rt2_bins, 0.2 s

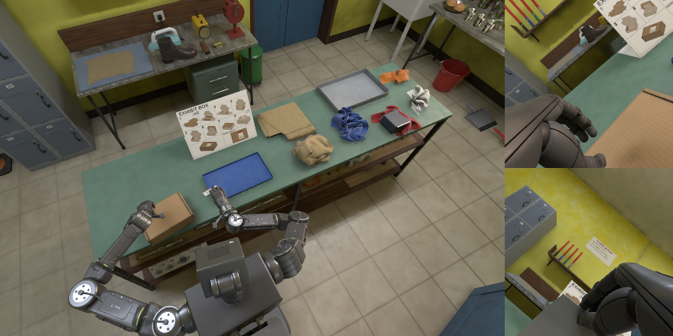R 535 -100 1016, 82 5 -58, 58 3 82, 0, tips 12 36 104, 18 44 105, 4 45 105, -10 38 101, -23 41 91. L 588 180 986, 11 -9 -99, -99 8 -11, 22, tips 13 -24 104, 18 -57 105, 3 -60 105, -10 -60 102, -23 -61 91. Base. Camera -85 -13 2177, 48 -23 -85, -46 -89 -1

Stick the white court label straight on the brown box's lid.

0 142 168 127 128 128 129 255 128 128 128 128 128 128 128 128 128 128 128 128 128 128 128 134 136 126 132 136 130 197 128 128 128 128 129 128 128 129 128 128 129 128 128 129 128 128 128 128
